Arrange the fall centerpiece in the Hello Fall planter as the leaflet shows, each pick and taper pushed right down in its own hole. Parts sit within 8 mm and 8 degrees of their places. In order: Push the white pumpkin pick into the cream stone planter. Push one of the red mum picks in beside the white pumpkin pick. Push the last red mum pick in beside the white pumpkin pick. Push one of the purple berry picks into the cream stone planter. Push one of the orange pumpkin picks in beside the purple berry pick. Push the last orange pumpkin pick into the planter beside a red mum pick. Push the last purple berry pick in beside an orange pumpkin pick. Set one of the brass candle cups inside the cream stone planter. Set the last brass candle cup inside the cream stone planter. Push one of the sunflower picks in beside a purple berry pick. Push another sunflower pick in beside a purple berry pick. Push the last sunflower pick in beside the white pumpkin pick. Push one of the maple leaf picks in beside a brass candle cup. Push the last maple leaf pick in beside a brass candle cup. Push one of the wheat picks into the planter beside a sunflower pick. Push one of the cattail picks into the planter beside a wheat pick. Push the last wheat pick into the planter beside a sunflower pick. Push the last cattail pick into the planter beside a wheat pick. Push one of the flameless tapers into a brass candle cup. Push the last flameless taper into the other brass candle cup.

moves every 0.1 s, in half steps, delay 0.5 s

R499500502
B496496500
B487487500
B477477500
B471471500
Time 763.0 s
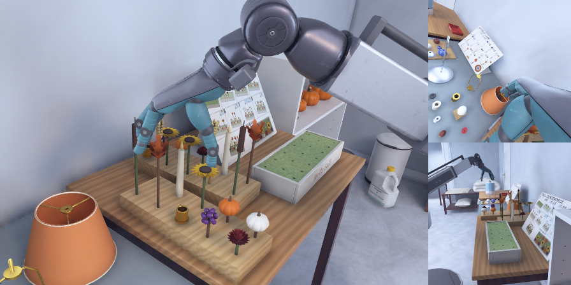C525 R489564371501600500402501519093t515490622i521603619m504605623r487605619l472601598e540523372

B470470501
B476476501
B486487500
hold
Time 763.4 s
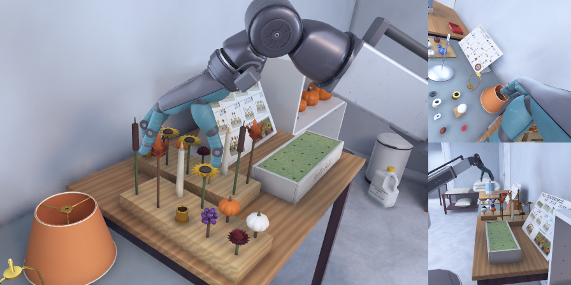C525 R492565374501600500402501519093t515490622i521603619m504605623r487605619l472601598e542523374

hold
hold
hold
hold
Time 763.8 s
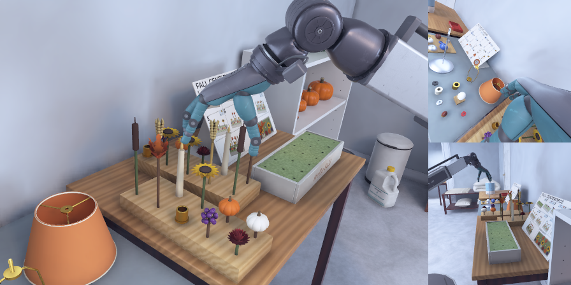C525 R506563383500600500402500519093t515490622i521603619m504605623r487605619l472601598e556523382

hold
hold
E512495
E539484
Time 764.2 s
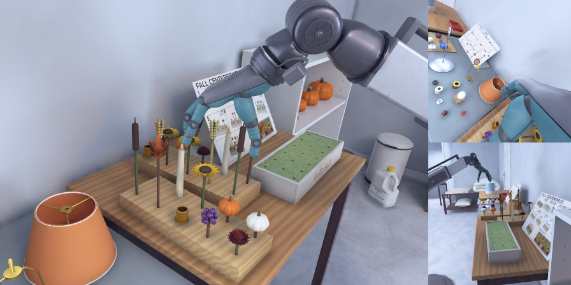C525 R506564383501600500402500519093t515490622i521603619m504605623r487605619l472601598e557523383

E573471
E599460
E606457
E591463
E559476
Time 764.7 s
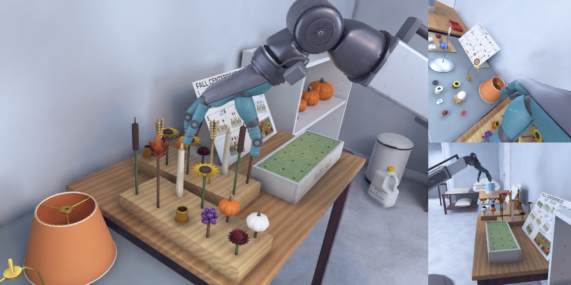C525 R506564383501600500402500519093t515490622i521603619m504605623r487605619l472601598e557523383

hold
hold
hold
hold
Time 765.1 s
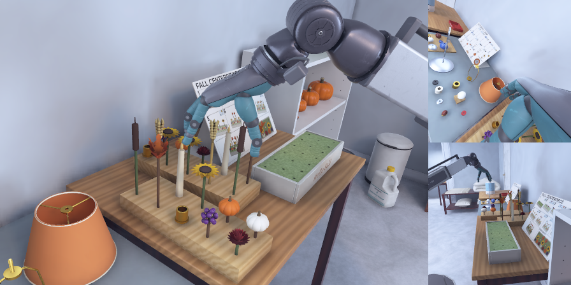C525 R506564383501600500402500519093t515490622i521603619m504605623r487605619l472601598e557523383

hold
hold
hold
Rr500499500
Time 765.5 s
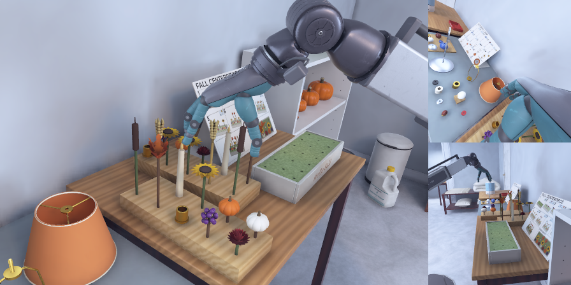C525 R506564383501600500402500519093t515490622i521603619m504605623r487605619l472601598e557523383

Ri501500500m501500500r500482503l500494503
Ri502500500m502500500r501452496l501474507
Ri502500500r502439475l507445495
Rr503450462l509442475
Rr503474464l507463469
Rr501491481
Rr501498493l503496489
R499496503r500499497l502498495
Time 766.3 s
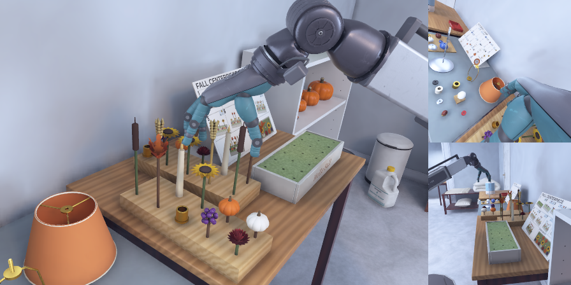C525 R506564383501600500402500519093t515490622i523603619m506605623r488558615l474571605e557523383

R502480504
R505468509t500502500i500499501m500498500l501500499
R514482518501504502500t500505500i500496502m500495500l501500499
R522506525502510504500t500508500i500493502m500492500
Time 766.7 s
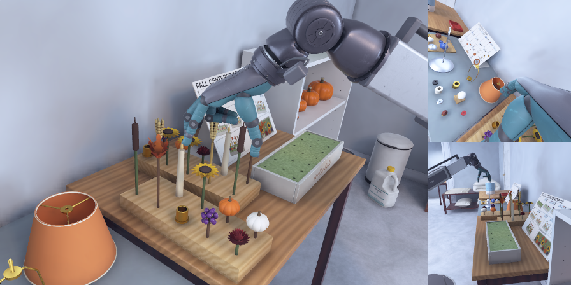C525 R506564383501600500402500519093t515490622i523603619m506605623r491532580l480534574e557523383

R524522526505520506500t500510500i500491503m500490500
R521526523507528510500t500508500m500495500
R523536524508532512500t500508501i500497501m500496501r500500498l501500499
R528544528510532511500t499500500i501500500m500499500r500500499l501500500
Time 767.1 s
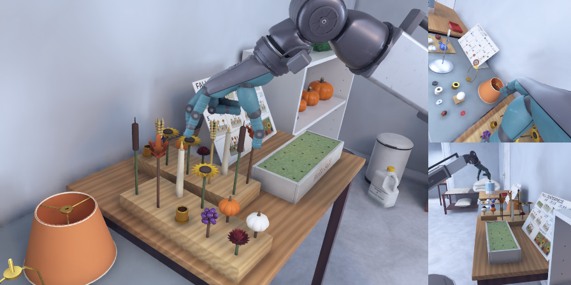C525 R507560384500600500402500519093t515491622i523603619m506604623r491531579l481533571e558520384

R532554533510534511500t500502500i500498501m500496500
R534558536510534511500i500497500
R535562538510534511500t501511500i499494501m500495500r500500498l501500499
R535560538510534511500t500499500i501500500m501499500r500500499l500500501
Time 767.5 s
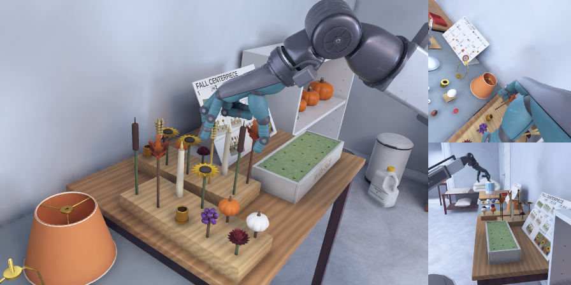C525 R512566389494600505408492538076t515503622i523593622m506594623r491531578l482532570e566527382

R534560536509534513500t500498499i501500500r500500501
R536560535509534513500i500501500m500501500r500500501
R532556531510534511500t500499500
R526552529509534509500
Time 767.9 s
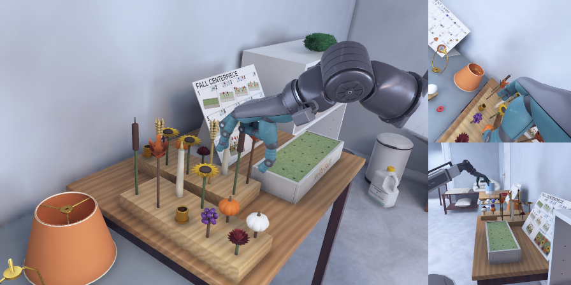C525 R520577397488598514421482558068t515507622i523590623m506590623r491531578l482532570e574541380

R522546525510534511500
R519542520510532511500
R520554521505522506500
R520568526
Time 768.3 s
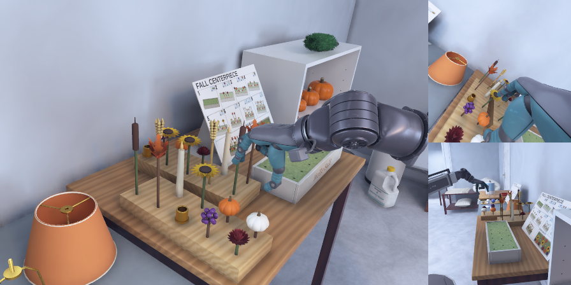C525 R527590404484596524439471574070t515505622i524590623m506590623r491531579l481532571e579555378

R514564520
R506550508
R501528502
R499510503
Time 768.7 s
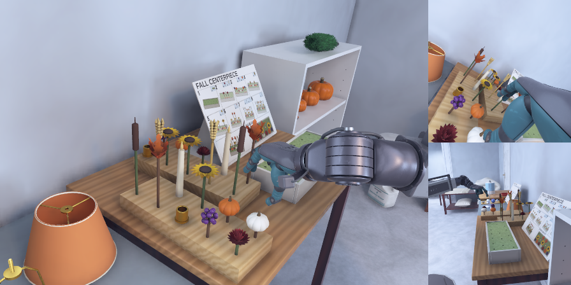C525 R532600409483593534459462583070t515505622i524590623m506590623r491531579l481532571e580566376

hold
hold
hold
hold
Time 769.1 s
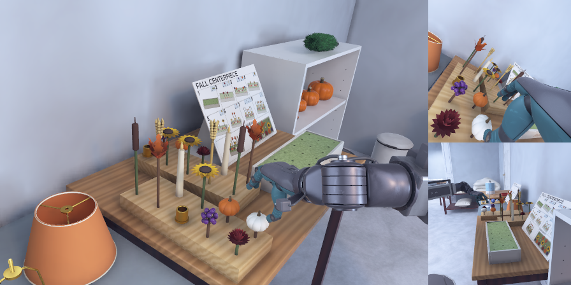C525 R534611411483593534459462583070t515505622i524590623m506590623r491531579l481532571e582575377

hold
R497500504
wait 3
R500518504
R498534505
R498542505
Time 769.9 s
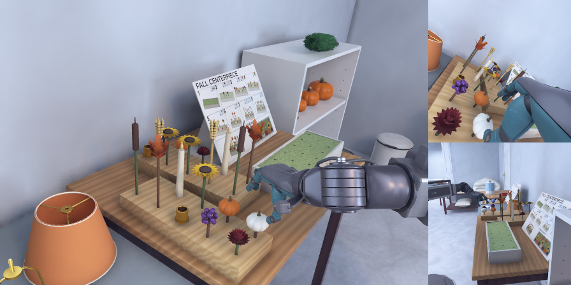C525 R534611411483593534459462583070t515505622i524590623m506590623r491531579l481532571e581575378

R499542503t500502500i500499500m500499500
R499538503t500505500i500496501m500495500
R498532501i500495500
R499520503i500495500m500495500
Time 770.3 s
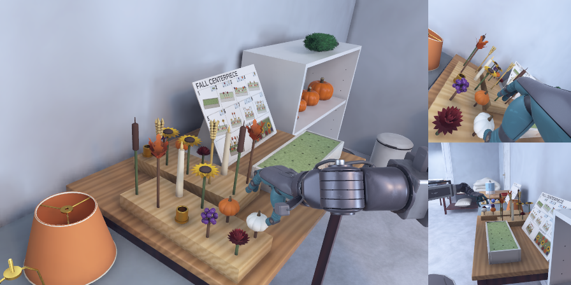C525 R534613412483593534459462583070t515505622i524590623m506590623r491531579l481532571e581576378

Rt500502500m500495500
Rt500502500i500496500
Rt500503500i500495500m500496500
Rt500506500i500493500m500494500
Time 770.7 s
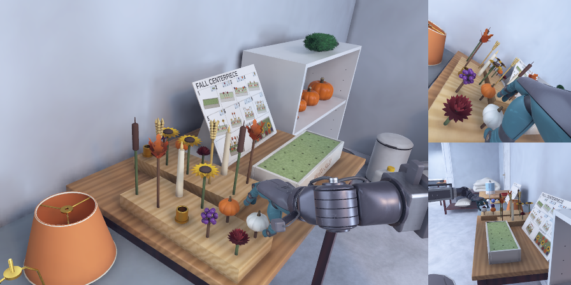C525 R533621412483593534459462583064t515508622i523588623m506587623r491531579l481532571e581583378

Rt500509500m500494500
Rt500510500i500495500m500494500
Ri500495500m500495500
Rt500497499i500499500m500499499r500500499l501500500
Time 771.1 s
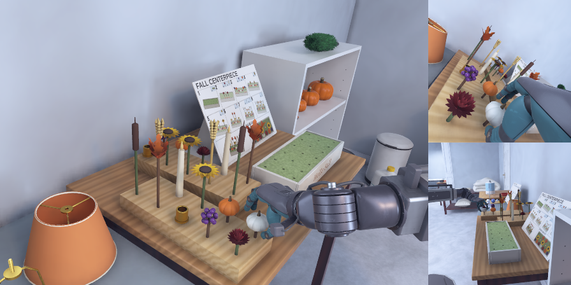C525 R533623412483593534459462583056t515511622i523582623m506582623r491531579l481532571e581585378

Rt500500499m500498499r500499497l501500498
Rr500499496l502499497
Rt500503500i500497500m500496500r500499496l502499496
Rt500503500r500499496l501499497
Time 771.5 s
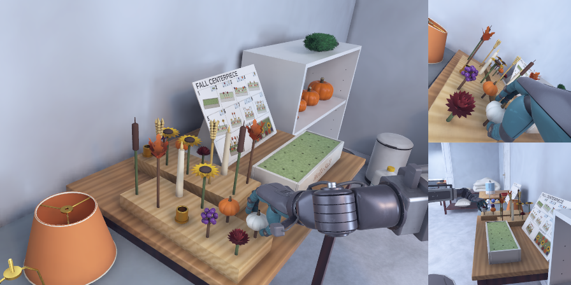C525 R534623412483593534459462583041t515518623i523574623m506575624r491531579l481532571e581584378

Rt500504499m500495499r500499496l501500497
R498496501t500506499i500497500r500499496
R498474501
R501448502t500505499r500500497l501500499
R504438507
R507440519500502500500
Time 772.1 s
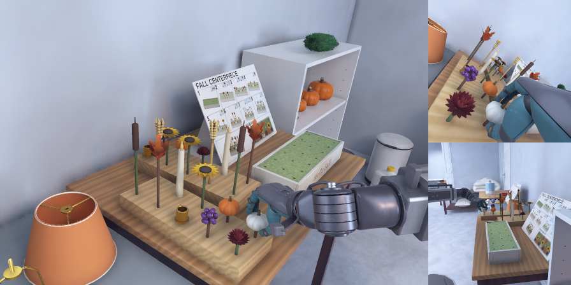C525 R533623412483593534459462583041t515517622i524573623m506573623r492530574l482531566e581584378

R516450544500510500500
R525464566500518500500
R536476587500526500500
R542482600500532500500
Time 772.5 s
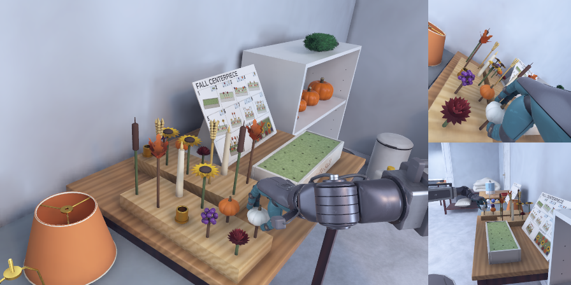C525 R534617412483593534459463583041t515517622i524572623m506573623r492529572l483531564e581580378

R546486607502534499500
R547488606502532499500
R550488607502532499500
R552488606502532499500
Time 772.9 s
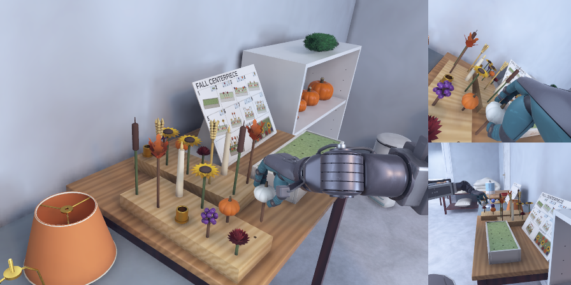C525 R538606422486593534467463587040t515517622i524572623m506572623r492530571l483531563e583570387

R553488603502532499500
R556488602502532499500
R558490601502532499500
R562490599502532499500
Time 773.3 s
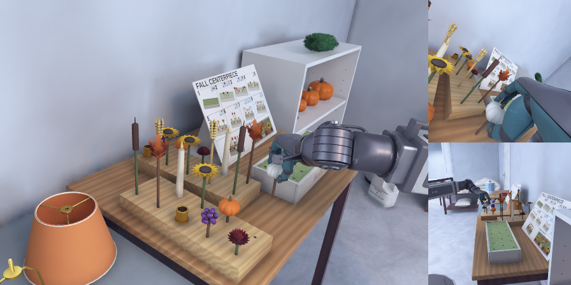C525 R547603441494593536485463592040t515517622i524572623m506572623r492530571l483531563e583569398

R565488597502532499500
R566488594502532499500
R569488595502532499500
R570488592502532499500
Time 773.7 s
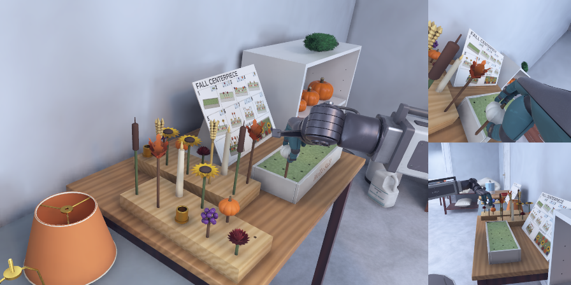C525 R559601463502593537506463593040t515517622i524572623m506572623r492530571l483531563e584567414

R567492587502534499500
R558498578502534499500
R549510565502526499500
R538524552
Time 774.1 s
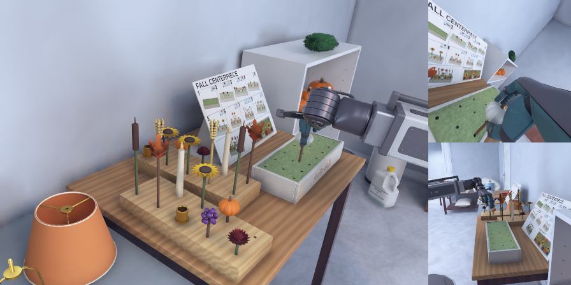C525 R574598486511593535529463588040t515517622i524572623m506572623r492530571l483531563e588564435

R524536533501504497500
R509538513
R499526503
R497510499
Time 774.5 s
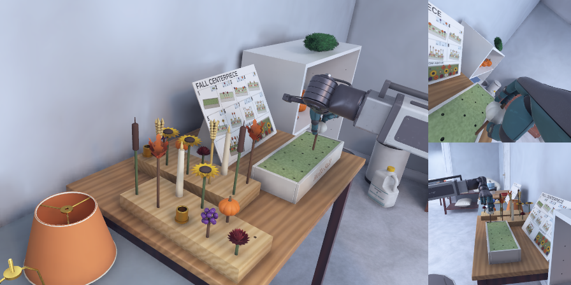C525 R587597501518593532547463580040t515517622i524572623m506572623r492530571l483531563e589563448

hold
hold
hold
hold
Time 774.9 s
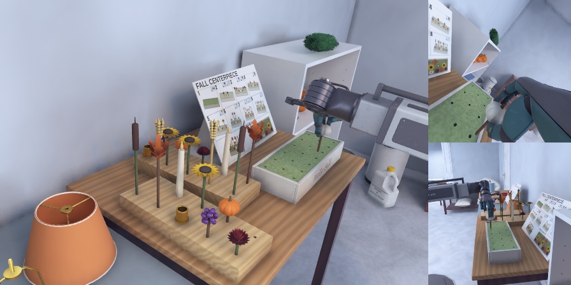C525 R593604508521593531551463577040t515517622i524572623m506572623r492530571l483531563e592569455

R496508505
R493516508
R496516509
R502514508
R505512506
R506512504
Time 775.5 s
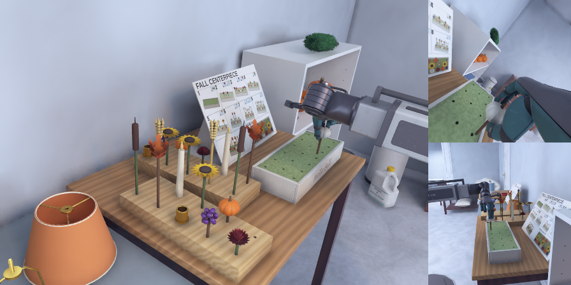C525 R593604508521593531551462577040t515517622i524572623m506572623r492530571l483531563e592569455

R506514504
R504514503
R501508502
hold
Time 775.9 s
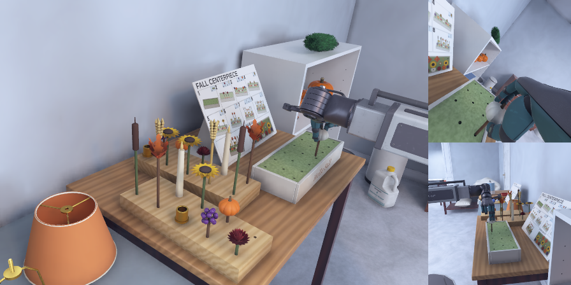C525 R592607510521593531551462577040t515517622i524572623m506572623r492530571l483531563e591572456

hold
hold
hold
R498514501
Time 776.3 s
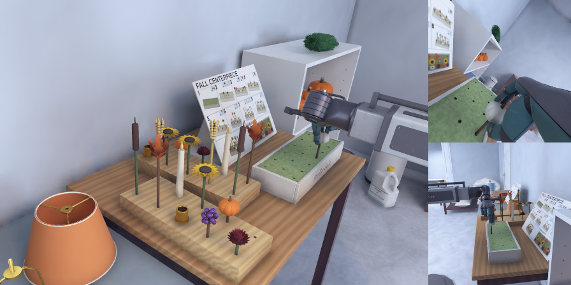C525 R594610510521593531551462577040t515517622i524572623m506572623r492530571l483531563e593574457

R497528499
R497536499
R497532499
R497520499
hold
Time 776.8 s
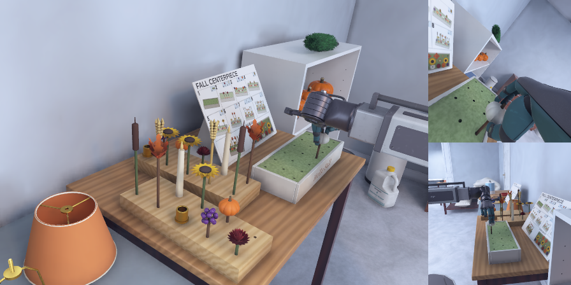C525 R594611511521593531551462577040t515517622i524572623m506572623r492530571l483531563e593574457

hold
hold
Rt500503500i500499500m500498500r500500499
Rt500501500i500501500m500501500r500500499l500500499
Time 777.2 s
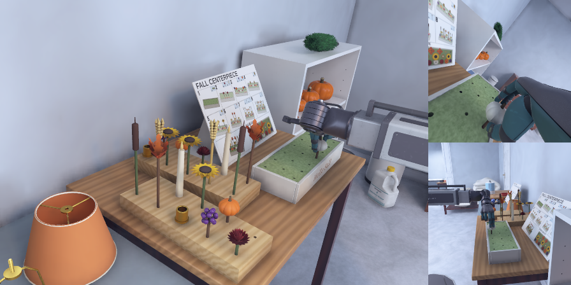C525 R594617510521593531551462577040t515517622i524572623m506572623r492530571l483531563e592580456

Rt500499500r499500500l499500500
Ri500501500r499500500l500500501
Rt500499500i500501500m500501500r500500501l501500501
Rt500498500i500502500r501500500l501500500
Rt500495500i500505500m500505500l501500500
Rt500493500i500511500m500510500r500501503l500501502
Rt500491500i500513500m500512500l500502504
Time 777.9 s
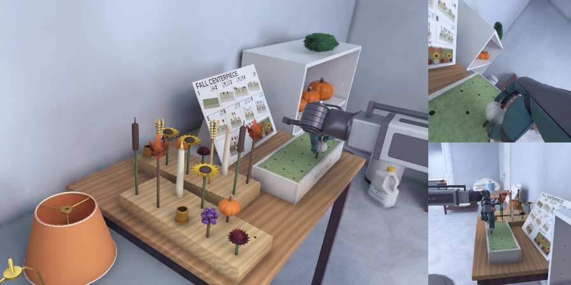C525 R594617510521593531551462577043t515516622i524573623m506574623r491530571l482531563e592580456

Rt500493500i500510499m500510500r499501503
Rr499501503
Rt499500500r500501503l500501502
Rt500502500
Rl500500504
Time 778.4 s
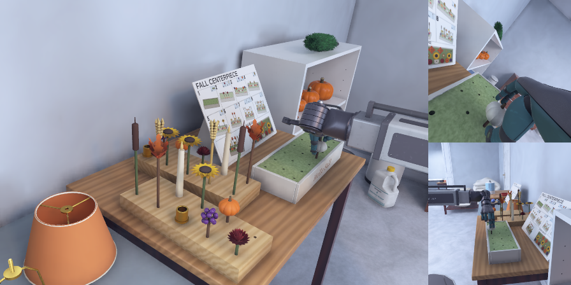C525 R594618510521593531551462577057t515509622i524582623m506581623r492530573l482531564e592580456

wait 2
R498474501
R498444501
R500422500
R500414500
R498412501
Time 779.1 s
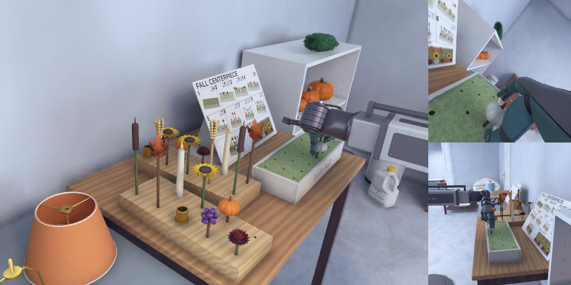C525 R594618510521593531551462577068t515506622i524589623m506589623r492532578l482532570e592580456

R497416499t500501500m500498500
R490428489t500504500i500497500m500496500
R480446479500498500500
R470466468497486499500t500502500m501500500
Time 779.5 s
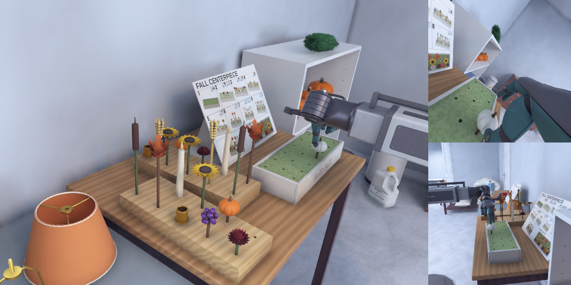C525 R594605510521593531551463577068t515506622i524589623m506589623r492532578l482532571e592568456

R467480461494472496500t500504500i500499500m500498500r500499498l501500499
R461488450493464495500t500499500i500499500m500499500r499500500l501500500
R454494445494462496500t500499500
R448496437492462497500t500503500i500497500m500498500r500499498l500500499
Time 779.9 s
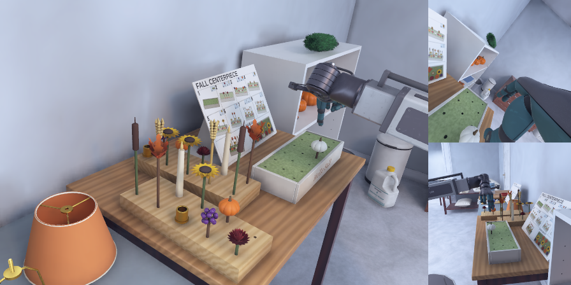C525 R593590509521593531551463577065t515507622i524588623m506587623r492532578l482532571e592558456

R447498435492462497500t499500500i500499500m500499500r500499500l500500501
R446498433492462497500m500500499
R445498436492462497500t500499500i500501500m500501500r500500501
R444498434491462496500
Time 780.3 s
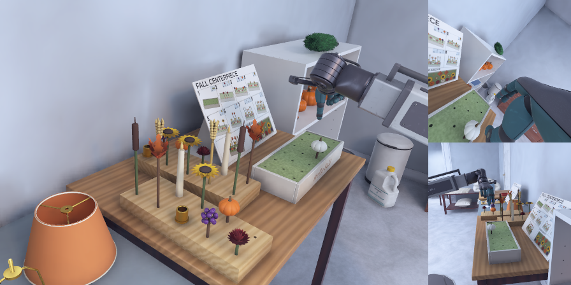C525 R585584499517594531533465588060t515510622i524585623m506585623r491531578l482532570e592552444

R446500433491462496500
R445498432492460497500
R448498432490460498500
R450498433489462497500
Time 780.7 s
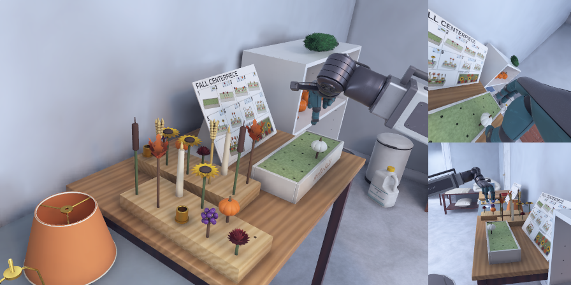C525 R574584485511595530507469595058t515511622i524584623m506584623r491531578l481532571e592550432

R449498432491462496500
R451498431492460497500
R453498430490462498500
R453498430489462497500
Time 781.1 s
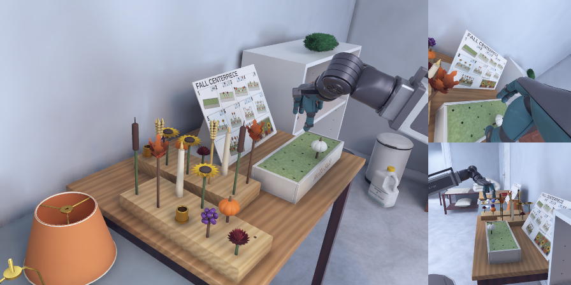C525 R564583473506596527483474595059t515511622i524584623m506585623r491531579l482532571e592549425

R453498430491462496500
R455498429492460497500
R457498425490460498500
R458498427489462497500
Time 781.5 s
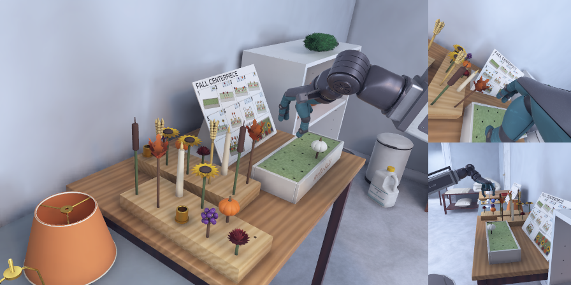C525 R552583456502597522453481586059t515511622i524584623m506585623r491531579l482532571e591546416

R457500425489462497500
R458500427491462496500
R460498426490462498500
R460498426490462498500
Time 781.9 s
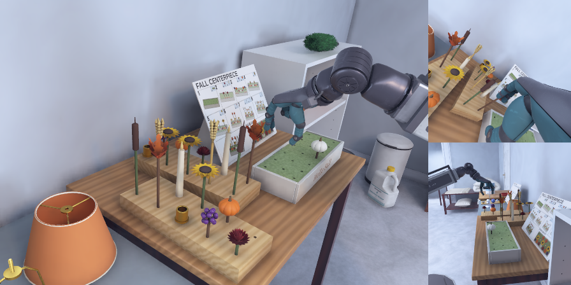C525 R543582440499599517431487571059t515511622i524584623m506585623r491531579l482532571e589544410

R461498428489462497500
R462502430491460496500
R465504435491462496500
R468510442491466496500
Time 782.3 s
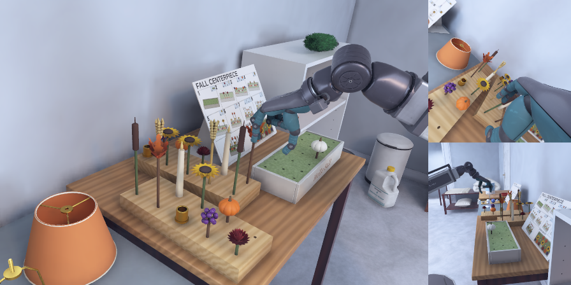C525 R535582423499599511413493550059t515511622i524584623m506585623r491531579l482532571e584541405

R472516454492472497500
R478532466493482499500
R485548479
R493568490
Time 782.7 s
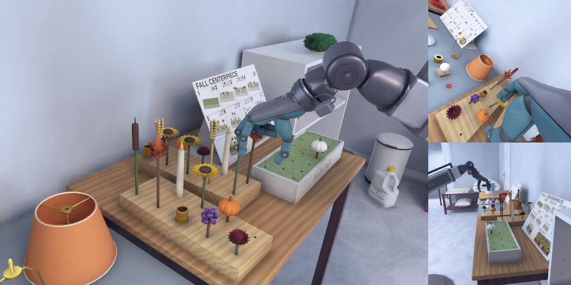C525 R527582408499600505403498524059t515511622i524584623m506585623r491531579l482532571e578540401

R496582497
R498592501
R499590503
R499574503
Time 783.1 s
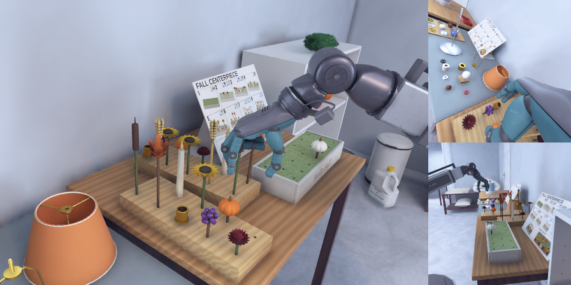C525 R522585399501600501400500507059t515511622i524584623m506585623r491531579l482532571e574542399

R499556503
R501532502
hold
hold
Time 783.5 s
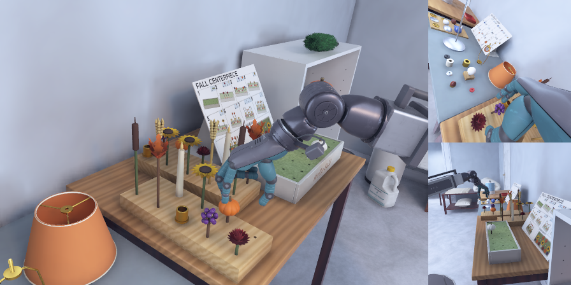C525 R521601397501600500400501507059t515511622i524584623m506585623r491531579l482532571e574556398

hold
hold
R500522504
R499544507t500502500i500498500m500498500
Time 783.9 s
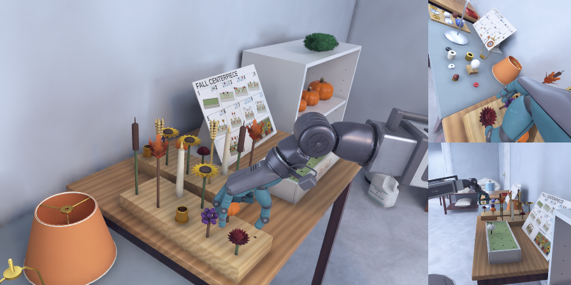C525 R522614397500600500400500507059t515511622i524584623m506585623r491531579l482532571e575566398

R498550505i500499500m500499500r500500499
R499540503t500504500i500498500m500498500r500500497l501500498
R500522500t500502500i500498500m500497500r500500499l501501500
Rt500502500m500498500r500500499l501500500
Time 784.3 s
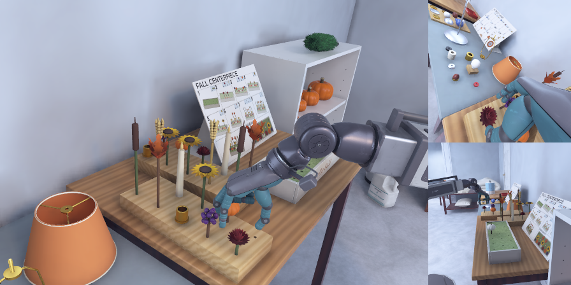C525 R522615397500600500400500507059t515511622i524584623m506585623r491531579l482532571e575567398

Rt500502500i500498500m500498500r500499497l501500499
R499500503t499500500i500497500m500498500r500500501l500500501
Rt500503500i500494500m500495500r500500501
Rt500506500i500492500m500492500
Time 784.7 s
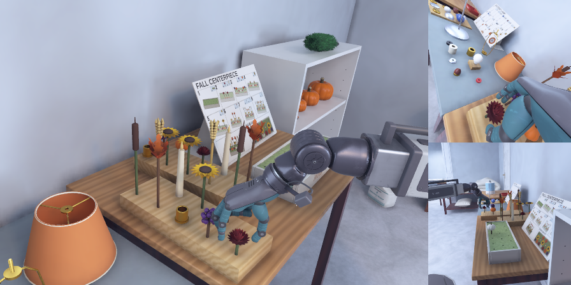C525 R522623398501600500400501507054t515514622i524583623m506583623r491531577l482532570e575573399

Rt500510500i500490500m500493500
Rt500497500i500501500m500494500
Rt500500499i499499499m500498499r500500499
Rt501502499i499498500r500500497l501500498
Rt500505499i500496500m500499499r500499496l501500497
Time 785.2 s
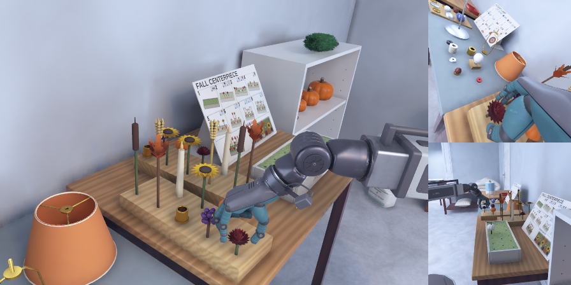C525 R522624398500600500400500507045t515517622i524576623m506576623r491531578l482532570e575574399

Ri500497500r500499496l501500497
Rm500498500r500499496l501500498
Rl501500498
R498496501
